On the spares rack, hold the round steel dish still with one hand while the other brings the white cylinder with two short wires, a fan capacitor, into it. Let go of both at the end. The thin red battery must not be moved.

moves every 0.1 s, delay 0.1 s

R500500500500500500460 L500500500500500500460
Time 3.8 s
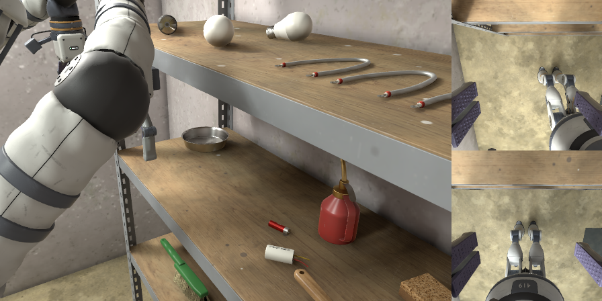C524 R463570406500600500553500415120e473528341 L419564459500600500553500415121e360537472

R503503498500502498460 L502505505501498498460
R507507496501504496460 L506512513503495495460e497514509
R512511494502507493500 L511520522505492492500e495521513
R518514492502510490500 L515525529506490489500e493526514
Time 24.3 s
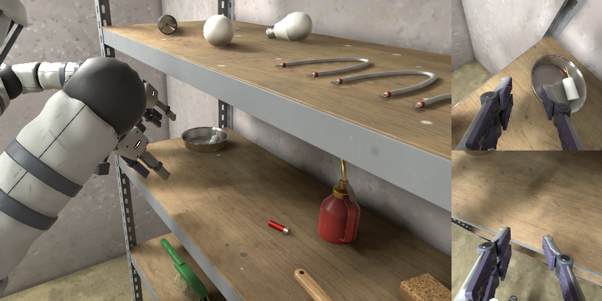C524 R463598439536580548580500440044e470532353 L452597521541569560591470472041e361561483

L478504482e479510500
L488504490
hold
hold
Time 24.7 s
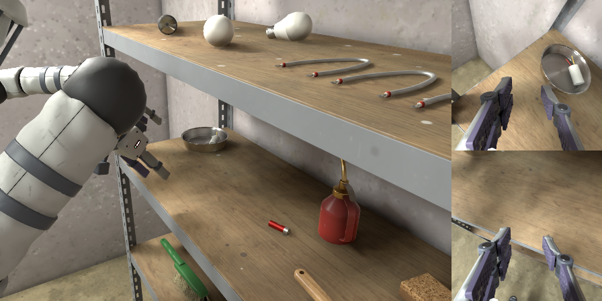C524 R463598439536580548580500440044e470532353 L446598516541569559591470472041e355564483

hold
L499500500
hold
L500500500
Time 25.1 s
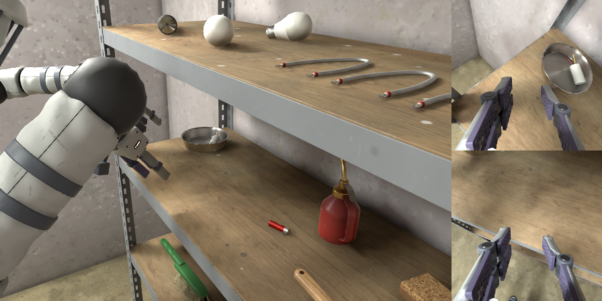C524 R463598439536580548580499440044e470532353 L446598516540570559592471473041e355564483

hold
hold
hold
hold
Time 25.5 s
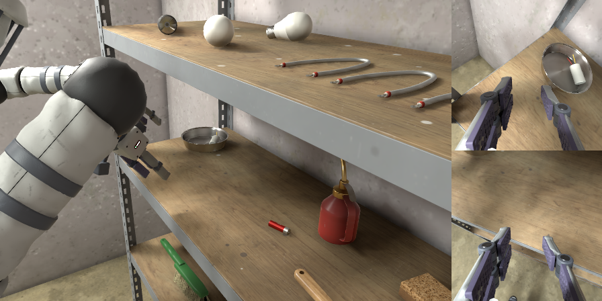C524 R463598439536580548580499440044e470532353 L446598516540570559592471473041e355564483

hold
hold
hold
hold
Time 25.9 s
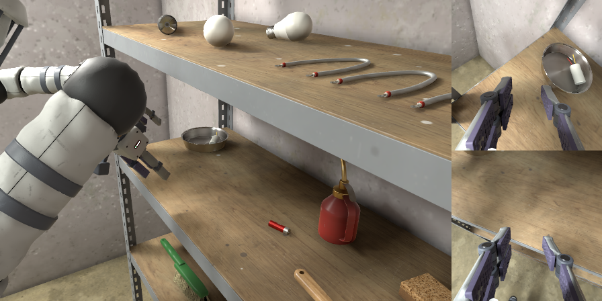C524 R463598439536580548580499440044e470532353 L446598516540570559592471473041e355564483

done
